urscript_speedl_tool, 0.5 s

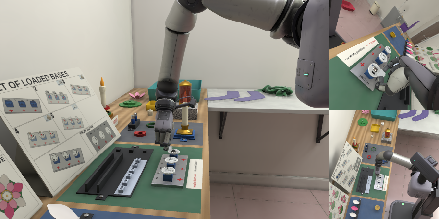R 4 312 740, 0 100 0, -16 0 -99, 9, tips 14 24 90, 15 54 92, 5 37 58, -9 34 51. Base. Camera 353, 0 25 97, 100 1 0

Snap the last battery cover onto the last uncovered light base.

speedl(in_tool([0.025, -0.001, 0.005, 0.00, 0.00, 0.00]), a=5)
rq_move(238)
set_thumb([0.000, 0.000, 0.000])
set_index([0.000, 0.000, 0.000])
set_middle([0.000, 0.000, 0.000])
set_ring([0.000, 0.000, 0.000])
set_base([0.000, 0.000, 0.000])
